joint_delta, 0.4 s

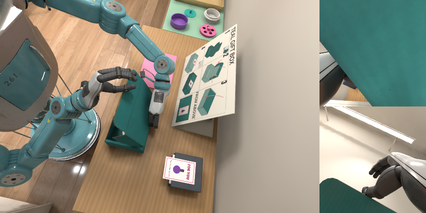R joints 34 13 -43 121 -66 -29 76, 543 -2 306, 92 38 -6, 5 2 100, 38, tips 15 21 124, 21 74 126, 4 74 125. L joints 84 15 -78 51 121 -52 -73, 631 -7 67, 10 -31 -95, -5 95 -32, 25, tips 15 -27 124, 21 -66 125, 4 -66 125. Torso joints 222. Base. Camera 631 -239 691, 1 43 -90, 97 21 12

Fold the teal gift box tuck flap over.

R469495502487351522625504t499497500i500500500m500500500 L500499500498500499499501t500501500i500500500m500500500 B500500500
